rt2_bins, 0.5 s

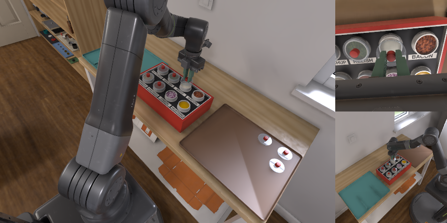R 608 167 142, 0 0 -100, 0 -100 0, 16. Base. Camera 58 -218 689, 48 42 -77, 72 -69 7

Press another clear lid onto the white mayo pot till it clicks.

0 129 128 109 128 128 128 236 128 128 128
